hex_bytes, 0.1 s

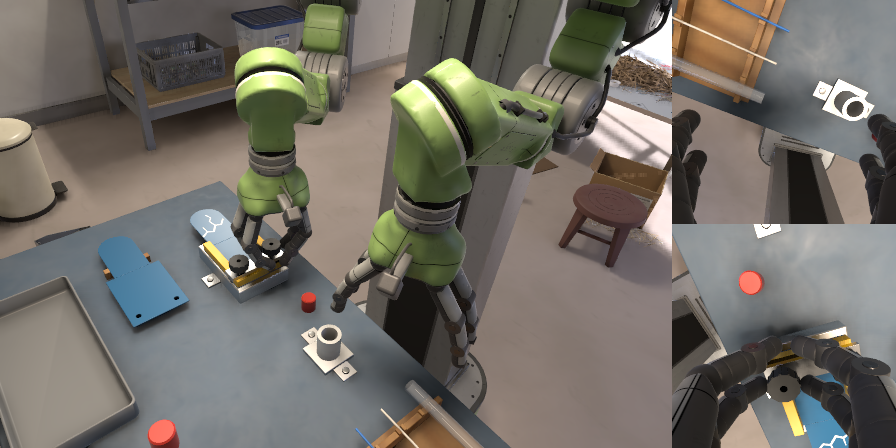R -65 490 543, -1 100 0, -91 -1 -41, 6, tips 18 -8 147, 18 13 146, -18 21 147, -18 -21 146. L 100 434 375, 0 100 0, -88 0 48, 126, tips 18 74 147, 18 -74 147, -18 -74 147, -18 74 147. Base. Camera 1377, 3 62 78, 100 -5 0

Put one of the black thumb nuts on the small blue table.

8008008007FE8017B9FF08008008008007F1800800800800800800800800800800800800800000800800800800800800800800800800800800800800800
